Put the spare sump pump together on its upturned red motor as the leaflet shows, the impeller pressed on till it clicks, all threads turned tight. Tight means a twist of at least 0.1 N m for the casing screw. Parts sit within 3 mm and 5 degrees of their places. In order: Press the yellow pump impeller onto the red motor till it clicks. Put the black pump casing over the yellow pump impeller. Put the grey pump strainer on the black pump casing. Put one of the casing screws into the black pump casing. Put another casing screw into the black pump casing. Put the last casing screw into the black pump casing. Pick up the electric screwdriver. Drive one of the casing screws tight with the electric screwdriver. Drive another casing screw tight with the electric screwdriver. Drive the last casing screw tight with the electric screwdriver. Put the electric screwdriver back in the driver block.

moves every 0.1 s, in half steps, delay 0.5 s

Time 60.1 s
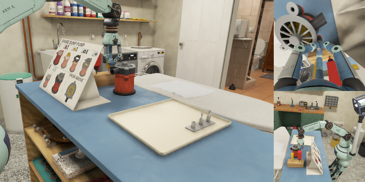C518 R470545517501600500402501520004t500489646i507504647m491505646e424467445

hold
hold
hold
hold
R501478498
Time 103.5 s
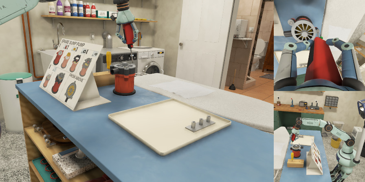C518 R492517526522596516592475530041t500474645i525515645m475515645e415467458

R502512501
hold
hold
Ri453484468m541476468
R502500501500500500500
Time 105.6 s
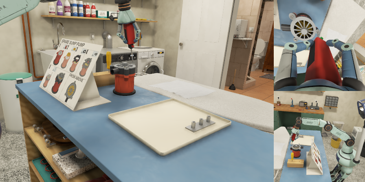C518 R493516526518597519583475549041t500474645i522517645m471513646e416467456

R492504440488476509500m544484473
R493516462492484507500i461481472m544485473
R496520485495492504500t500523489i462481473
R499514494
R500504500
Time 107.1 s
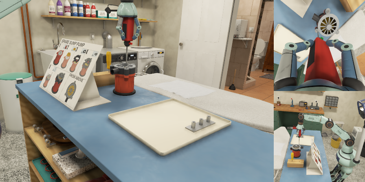C518 R490511502502600507562493578041t500474645i522517645m472514646e418460447

R497512500
R500514500t499523489m545484471
R500512500
Ri459481472m545483470
R500510503500502503500
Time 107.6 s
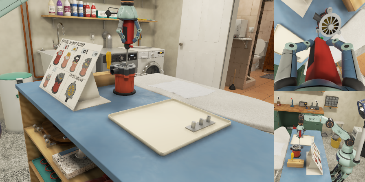C518 R491515500503600507563493577041t500475645i524516645m473516646e418459446

hold
R499512502
hold
hold
R500510503499502502500i459483473m544483471
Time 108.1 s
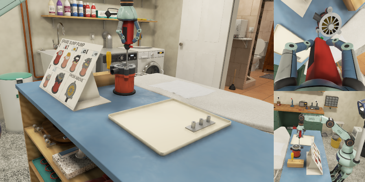C518 R490515500503600508563492577041t500475645i525515645m474517645e417458446

hold
hold
R500510500
R500512500
Rt499522490m545483470
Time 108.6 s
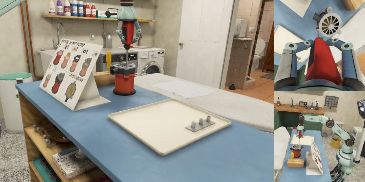C518 R490515500503600508564492577041t500475645i525515645m474517645e417458446

hold
hold
R500510503499502502500m544484471
hold
R499512502t499521490i459484474m543484472
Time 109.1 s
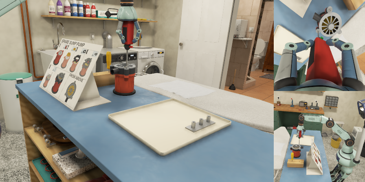C518 R490515500503600507564492576041t500475645i525515645m474517645e417458446

hold
hold
R502510501500502503500m544483471
hold
R500512500
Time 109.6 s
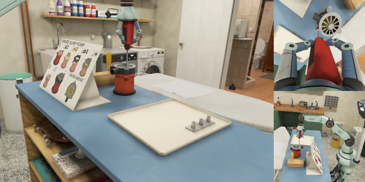C518 R490515500503600507565493576041t500475645i525515645m474517645e417458446

R499512502
hold
hold
R499510502499502502500
R499512502t499520491
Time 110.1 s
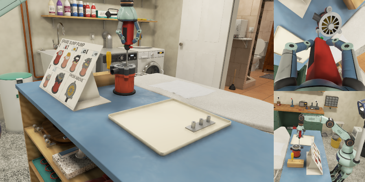C518 R491515500503600507566493575041t500475645i525516645m474517645e417458446

hold
hold
hold
hold
R502510501500502503500
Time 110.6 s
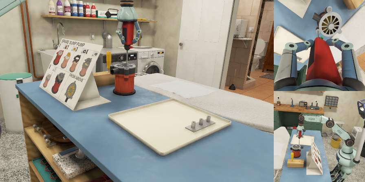C518 R490515500503600507566493575041t500475645i525516645m474517645e417458446

hold
R499512502
hold
Rt499519491i459485474m543484471
R500512503500502500500
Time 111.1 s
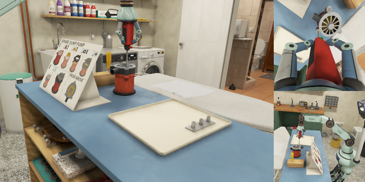C518 R490516500503600507566492574041t500475645i525516645m474517645e417458446

hold
Rt499520491i458485473m545483469
Rt499520491i457484472
hold
Rt499520491i457486473m544481469
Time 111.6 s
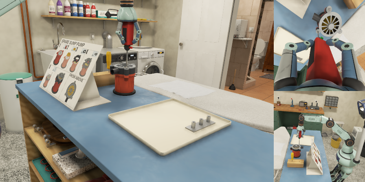C518 R490516500503600507567492574041t500475645i525516645m474517645e417458446

Rt499520491i455487472m544479467
Ri453490472m542476466
R502500501500500500500
Ri451492471m539475468
hold
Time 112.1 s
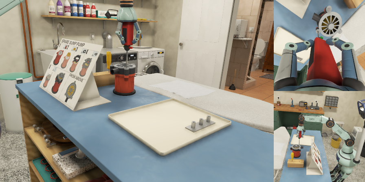C518 R490516500503600508567492574041t500475645i528512645m478520645e417458446

Rm539476469
Rm539477470
Rm538478472
R500500500500498500500i452492472
R502500501500488500500m538477471
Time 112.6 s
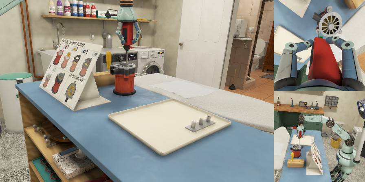C518 R490516500504600507566492575041t500475645i529512645m479519645e417458446

R502498501500482500500
R500498500500486500500m538479473
R500492500500492500500
R500480500i454488471m540480472
R487472511
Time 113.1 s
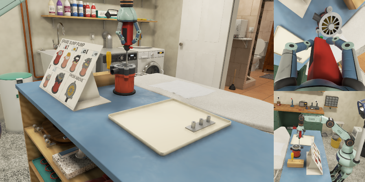C518 R490516500503600507561493579041t500475645i527514645m476517645e417458446

R463462530501500498500t500528484i463477474m537477474
R441456546500498497500t500527485i465478475m537478475
R432476555497496498500t500526486i467477477m538481476
R437482555498496499500
R444490548498496499500i467480478m537481477
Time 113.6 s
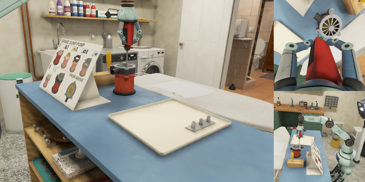C518 R490515501502600507556493582041t500474645i524516646m474515646e417459447

R459500535t500525486
R476514519500498500500i466481479m536481478
R490518507t500525487
R499510502i466481478m536481477
R500502500t500527485i465480476m538480475
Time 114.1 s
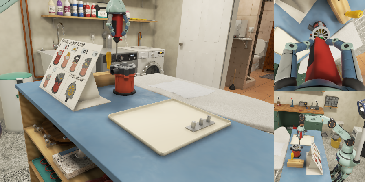C518 R474507515504600506553493584041t500474645i525514646m473515646e408454452

hold
hold
hold
R500502497
R496510495
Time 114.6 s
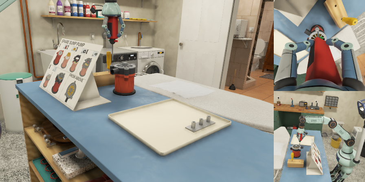C518 R471511518504600506553493585041t500474645i525514645m473515646e407454453

R495514494i464481476
R498514496
R501512498
R500512500
R497510500500502500500
R499512502
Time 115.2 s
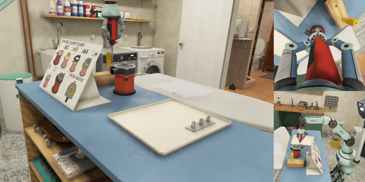C518 R470513517504600506553493585041t500474645i525514645m473515646e406452452

Rt500527485i463480475m539479474
hold
R500510500i463480474
R500510500499502502500
hold
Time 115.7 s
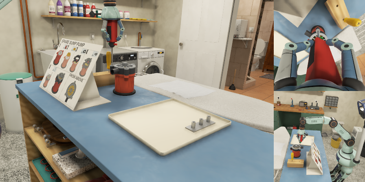C518 R470515517505600506553492584041t500475645i524515645m473515646e406452452

hold
Rt500528485m540480473
hold
R502510501
hold
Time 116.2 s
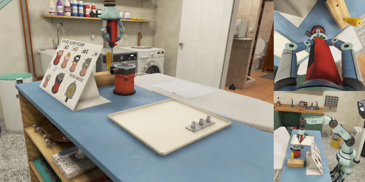C518 R470515517505600505554493584040t500475645i524515645m473515646e406452452

R499510502499502502500
hold
hold
hold
R502510501
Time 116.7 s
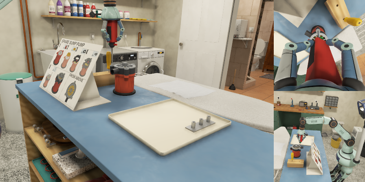C518 R470515517505600506554493584040t500475645i524515645m473515645e406452452

hold
R500510500500502500500
hold
hold
hold
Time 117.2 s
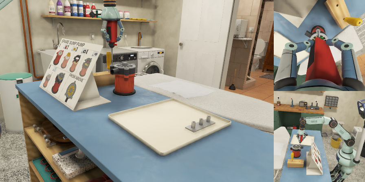C518 R470515517505600505555493583040t500475645i524515645m474515645e406452452

R500512503499502502500t500527485i462481474
hold
hold
hold
hold
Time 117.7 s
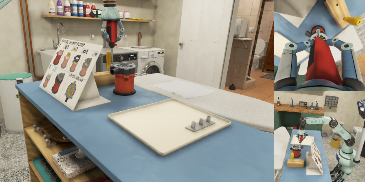C518 R470515517505600505556493583040t500475645i525515645m474515645e405452452

hold
hold
R500510500500502503500
hold
hold
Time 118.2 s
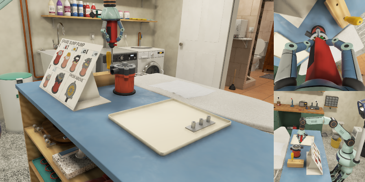C518 R470515517505600505556493582040t500475645i524515645m473515645e406452452

hold
hold
R499510502500502500500
hold
hold
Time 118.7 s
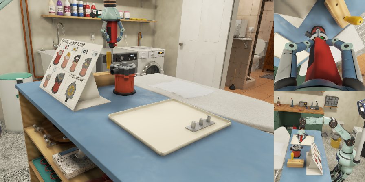C518 R470516517504600505557493582040t500475645i524515645m473515645e406452452

R502512501
hold
hold
R500510503499502502500i461481473m541480472
hold
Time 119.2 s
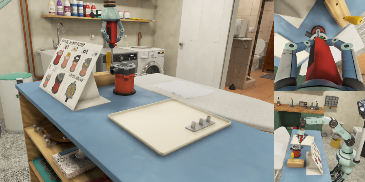C518 R470516517505600505558493581040t500475645i524515645m473515645e405452452

R500510500
R500510500
hold
hold
R500512500
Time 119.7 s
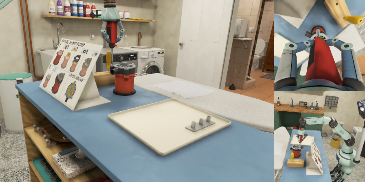C518 R470516517505600505558493581040t500475645i524515645m473515645e406452452

R499512502500504500500t500527486i457484472m538476472
R499510502m536473472
R500498500500500500500i453488471m534471472
hold
R499500502i452489471m533470471
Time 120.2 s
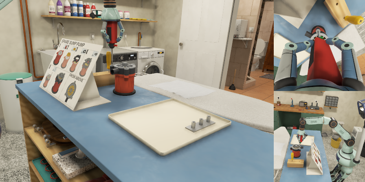C518 R470516517505600505558493581041t500476644i529512645m478519645e406452452

hold
Ri452490471m533469471
R500500500500502500500
R500500500500484500500i452491471
R500500500502464501500t501526487i452491471m532469472
